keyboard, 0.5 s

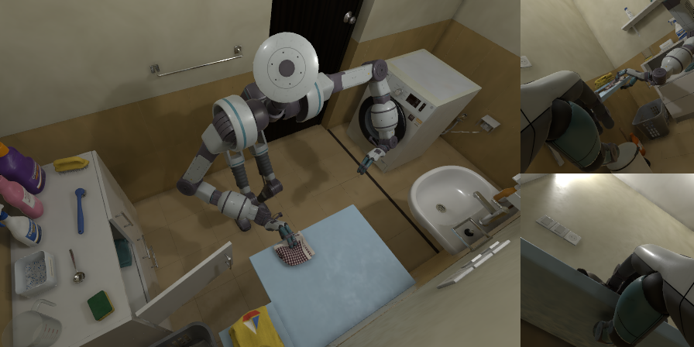R 236 1263 461, 50 12 -86, 6 -99 -10, 37, tips 22 28 153, 30 85 155, 6 86 154. L 703 1289 951, -44 76 -48, 50 65 58, 24, tips 21 -36 153, 30 -80 154, 6 -81 154. Base. Camera 2055, 5 82 57, 100 -6 0

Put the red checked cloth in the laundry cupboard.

R> d1 f3 s1 x2 thumb 0 0 1 index 0 3 1
